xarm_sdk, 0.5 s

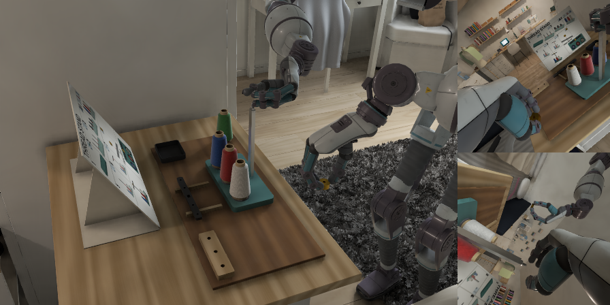R 657 -202 283, 98 -17 -4, 17 98 6, 29, tips 21 33 153, 34 82 154, 9 82 154. L 689 98 203, 0 0 -100, -93 38 0, 16, tips 22 -39 153, 33 -76 154, 9 -76 154. Camera 1340 646 807, -49 -68 -54, -81 58 0
right.set_servo_cartesian([656.9, -201.8, 282.9, 123.2, 85.8, 113.2])
right.set_gripper_position(207)
right.move_thumb(21.2, 33.1, 153.3)
right.move_index(34.0, 82.4, 154.2)
right.move_middle(9.4, 82.4, 154.1)
left.set_servo_cartesian([688.7, 98.0, 203.0, 179.9, 0.1, -112.1])
left.set_gripper_position(117)
left.move_thumb(21.8, -39.3, 152.7)
left.move_index(33.4, -75.9, 153.8)
left.move_middle(9.1, -76.2, 154.0)

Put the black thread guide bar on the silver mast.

right.set_servo_cartesian([700.9, -209.3, 291.3, 135.8, 68.6, 113.2])
right.set_gripper_position(196)
right.move_thumb(21.2, 33.8, 153.1)
right.move_index(33.5, 81.8, 154.2)
right.move_middle(9.3, 82.6, 154.2)
left.set_servo_cartesian([689.1, 98.1, 202.4, 179.8, 0.1, -112.1])
left.set_gripper_position(10)
left.move_thumb(22.2, -49.5, 149.8)
left.move_index(32.6, -71.6, 153.0)
left.move_middle(8.7, -71.0, 151.8)
